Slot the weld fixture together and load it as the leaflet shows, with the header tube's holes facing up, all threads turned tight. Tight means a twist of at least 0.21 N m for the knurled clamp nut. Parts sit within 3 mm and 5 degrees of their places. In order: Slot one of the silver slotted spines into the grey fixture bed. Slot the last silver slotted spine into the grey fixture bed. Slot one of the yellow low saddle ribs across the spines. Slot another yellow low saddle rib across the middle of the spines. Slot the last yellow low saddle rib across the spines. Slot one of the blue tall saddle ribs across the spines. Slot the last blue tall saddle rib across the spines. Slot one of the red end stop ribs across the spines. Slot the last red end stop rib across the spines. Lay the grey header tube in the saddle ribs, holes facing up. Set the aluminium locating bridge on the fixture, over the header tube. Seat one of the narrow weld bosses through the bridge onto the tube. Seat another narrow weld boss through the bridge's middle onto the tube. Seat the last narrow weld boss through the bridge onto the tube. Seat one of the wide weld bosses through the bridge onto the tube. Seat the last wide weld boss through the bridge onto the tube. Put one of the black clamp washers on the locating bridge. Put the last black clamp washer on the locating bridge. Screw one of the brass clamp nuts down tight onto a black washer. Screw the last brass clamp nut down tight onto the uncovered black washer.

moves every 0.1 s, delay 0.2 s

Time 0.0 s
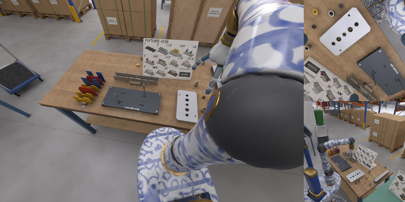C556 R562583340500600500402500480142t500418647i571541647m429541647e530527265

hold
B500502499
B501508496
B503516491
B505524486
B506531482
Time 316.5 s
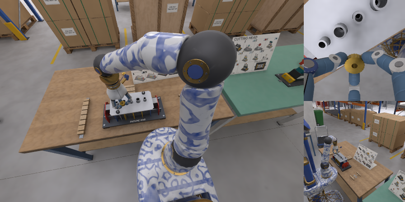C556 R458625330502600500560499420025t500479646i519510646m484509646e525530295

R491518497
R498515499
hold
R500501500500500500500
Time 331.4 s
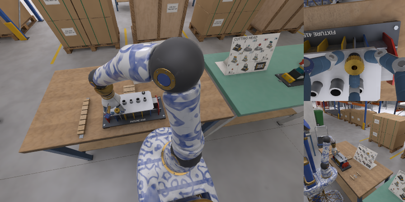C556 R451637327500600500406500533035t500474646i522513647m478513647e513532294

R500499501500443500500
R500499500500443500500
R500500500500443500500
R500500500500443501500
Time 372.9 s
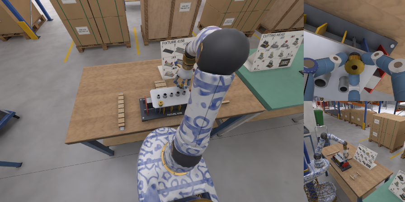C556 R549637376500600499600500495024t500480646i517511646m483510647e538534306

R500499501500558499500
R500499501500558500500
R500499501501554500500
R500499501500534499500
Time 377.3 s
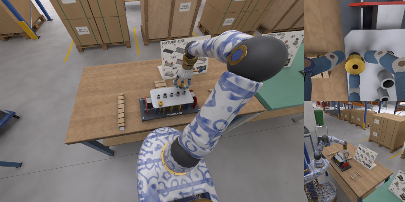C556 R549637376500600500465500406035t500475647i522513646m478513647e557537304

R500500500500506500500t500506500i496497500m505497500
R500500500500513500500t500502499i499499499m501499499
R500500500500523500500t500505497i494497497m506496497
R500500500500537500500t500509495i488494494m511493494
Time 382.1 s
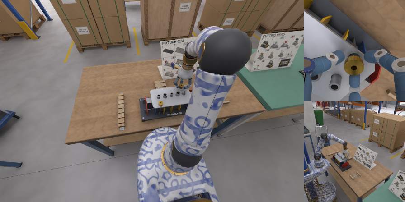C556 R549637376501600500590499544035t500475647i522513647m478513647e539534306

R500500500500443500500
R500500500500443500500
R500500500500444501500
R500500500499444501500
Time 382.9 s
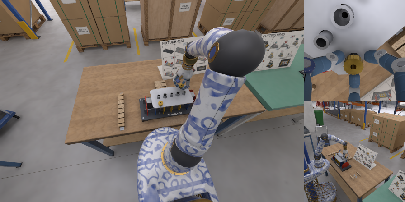C556 R549637376500600500450500587035t500474647i522513647m478513647e545535306

R500500500500443501500e512502499
R500500500499443501500
R500500500499444500500
R499500500500444500500
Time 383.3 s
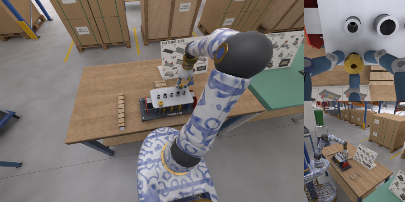C556 R549637376500600500403500523035t500474647i522513647m478513647e549535305

R500500499500443500500
R501500500500443501500
R500500500500443501500
R500500500500447500500
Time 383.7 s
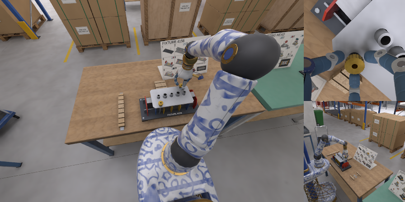C556 R549637376501600500417500444035t500474647i522513647m478513647e553536305

R500499500500466500500
hold
R500500500
hold
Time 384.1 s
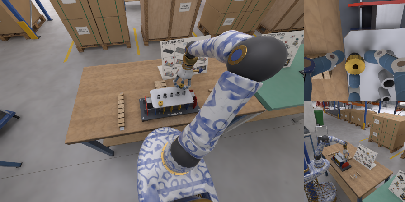C556 R549637376500600500464500407035t500474647i522513647m478513647e557537305

Rt500503500i497498500m503498500
R500500500500501500500t500506500i495497500m505497500
R500500500500502500500i495497500m505497500
R500500500500504500500t500506500i499499500m505497500
R499500500500506500500t500501499i499499499
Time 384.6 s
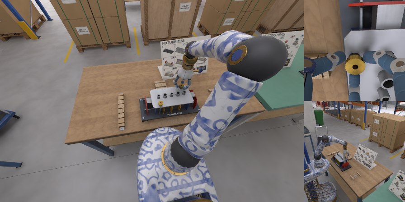C556 R549637376500600500463500407030t500477647i520512647m480512647e557537305

R499500500500513500500t500508496i488493494m511494494
R500500500500522500500t500515493i479489489m518489489
R500500500500536500500t500516493i477489488m518488489
R500499500500547499500
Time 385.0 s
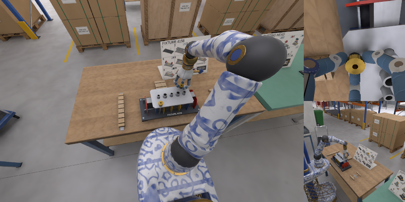C556 R549637376500600499454500411025t500480647i520510647m483511647e556537305

R500499500500552499500t500516492i477489487m518488488
R500499500500553500500t500518490i475488485m521487486
R500499500501553500500t500520489i473486483m523486484
R499499500500554499500t500521488i472486482m524485483
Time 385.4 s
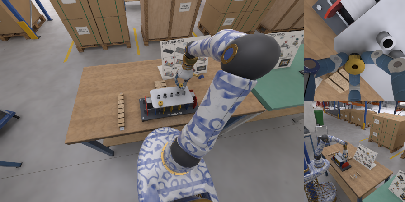C556 R549637376500600499411500454023t500481646i518510647m484510646e552536305

R499499500500554499500t500521489e494499501
R499499500500553500500m524485484
R499499500500553500500
R499499500500553500500
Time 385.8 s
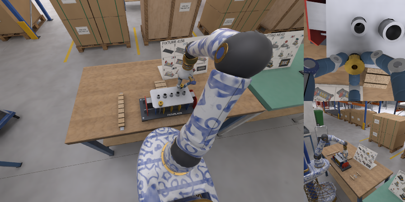C556 R549637376500600500404501530023t500481646i518509646m484509646e549535305

R499499500500553499500
R499499500501553499500
R499499501501553499500
R499499501500554500500
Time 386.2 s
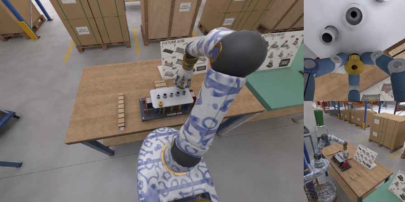C556 R549637376500600499452501588023t500481646i517510646m483509646e546535306

R499499501500554500500
R499499501500553500500i474486484m526486483
R499499501501553499500
R499499501501553499500
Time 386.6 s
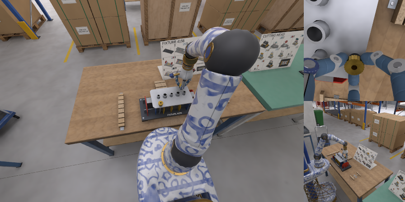C556 R549638376500600499527501596023t500481646i516510646m483509646e542535306

R499499501501553500500
R500499501500554500500
R500499501500554500500
R500499501500553499500
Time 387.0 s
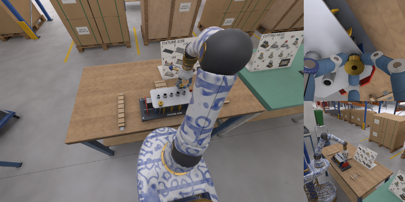C556 R549638376500600500586500551023t500481646i516510646m483509646e539534306

R500499501501553499500e497500500
R500499501501552499500
R500499501500543500500
R500499501500532500500
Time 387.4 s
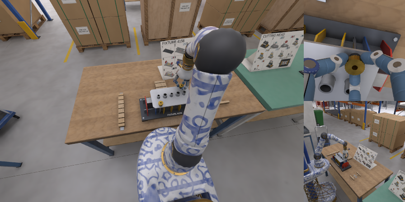C556 R549638376500600500597500476023t500481646i518509646m484511646e537534307

R501499501500527500500i471489483m522480483
R501499501500525500500
R500499500500519500500i470493483m520475482
R500499500500513499500i470496484m519474482
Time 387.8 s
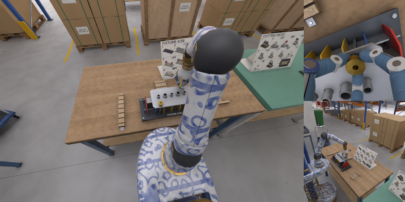C556 R549637376500600500573500431023t500482646i519505646m487515646e535534307

R500499500500509499500i469498483m518472482
R500499500500509500500i469499484m518471482
R500499500500509500500t501520489i468499484m517470482
R499499500500509500500
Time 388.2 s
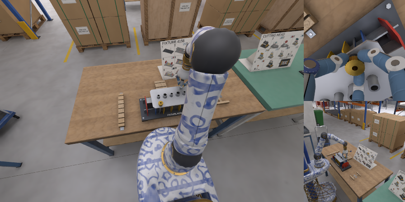C556 R549638376500600500556500417023t500482646i519503646m487516646e535535307

R500500500500499500500t501520489i468501484m517468481
hold
Rt501520489i468501484m517467481
hold
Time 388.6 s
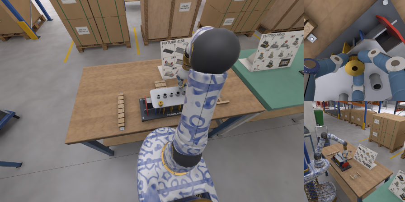C556 R549638376500600500550500414023t500482646i518504646m486516646e534535307

Rt501520489i469502484m518467480
Rt501517492i474500488m516473485
R499499499t500506497i491499496m508492496
R499498499500500500500t500499500i501499500m501500500
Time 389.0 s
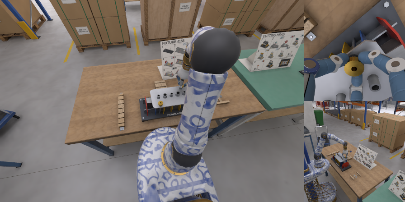C556 R549638376500600500553500415022t500482646i517506646m484514647e534535307

R499497499t500499500i501500500m500501500
R499496500t500499500i501501500m498500500
R499490500t500498500i500502500m498500500
R500482500t500495499i503504499m495501499
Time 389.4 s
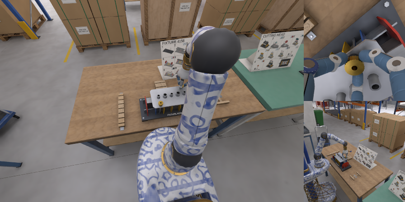C556 R549637376500600500553500415027t500480646i520506647m484516647e534534307

R500473499t500489500i509509499m490502499
R500466500i509509500m490501500
R500461500i506506500
R501459500t500497500
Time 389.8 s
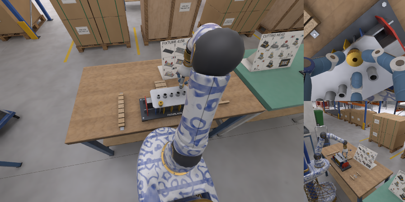C556 R549630376500600500553500415037t500474646i523510646m478517646e534533304

R501464500i500501500m499499500
R500472500
R500484501
hold
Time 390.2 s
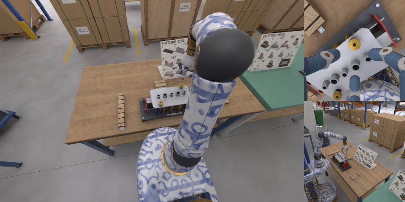C556 R549614376500600500553500415050t500467646i529516646m472517647e534531299

hold
hold
hold
hold
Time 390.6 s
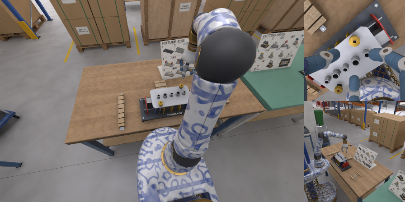C556 R549610376500600500553500415050t500467646i529516646m471516647e534531298

hold
hold
hold
hold
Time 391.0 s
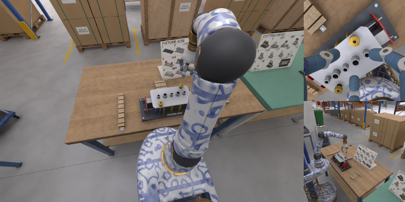C556 R549610376500600500553500415050t500467646i529516646m471516647e534531298

hold
hold
hold
hold
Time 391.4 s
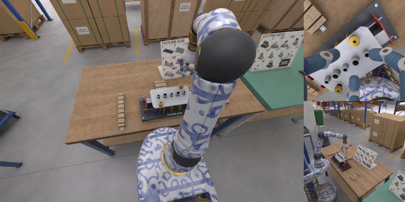C556 R549610376500600500553500415050t500467646i529516646m471516647e534531298

done
